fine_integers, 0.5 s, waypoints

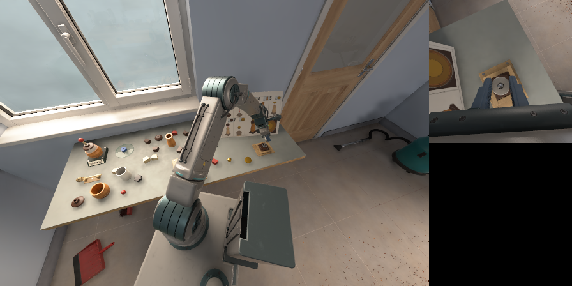R -272 -556 121, -50 -7 -87, -13 99 0, 29. Base. Head -78 52. Camera -62 76 791, 12 -61 -78, -98 -20 0
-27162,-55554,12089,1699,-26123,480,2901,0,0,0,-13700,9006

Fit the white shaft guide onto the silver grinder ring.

-27162,-55554,5689,1710,-26114,505,37,-1,0,1,-13697,9006
